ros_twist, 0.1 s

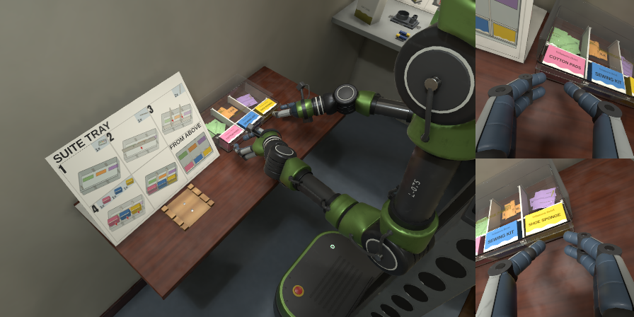R 516 -95 46, 77 1 -64, -17 -96 -22, 26, tips 0 -22 146, 12 21 146, -12 21 146. L 516 101 46, 77 0 -64, 17 -96 21, 26, tips 0 22 145, 12 -21 147, -12 -21 147. Base. Camera 56 664 895, 40 -47 -79, -74 -67 2

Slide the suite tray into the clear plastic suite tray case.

right_twist: {linear: {x: 0.043, y: 0.000, z: -0.001}, angular: {x: 0.00, y: 0.00, z: 0.00}}
right_gripper: {position: 0.026}
right_thumb: {thumb_x: 0.000, thumb_y: 0.000, thumb_z: 0.000}
right_index: {index_x: 0.000, index_y: 0.000, index_z: 0.000}
right_middle: {middle_x: 0.000, middle_y: 0.000, middle_z: 0.000}
left_twist: {linear: {x: 0.050, y: -0.001, z: -0.001}, angular: {x: 0.00, y: 0.00, z: 0.00}}
left_gripper: {position: 0.026}
left_thumb: {thumb_x: 0.000, thumb_y: 0.000, thumb_z: 0.000}
left_index: {index_x: 0.000, index_y: 0.000, index_z: 0.000}
left_middle: {middle_x: 0.000, middle_y: 0.000, middle_z: 0.000}
cmd_vel: {linear: {x: 0.000, y: 0.000}, angular: {z: 0.00}}
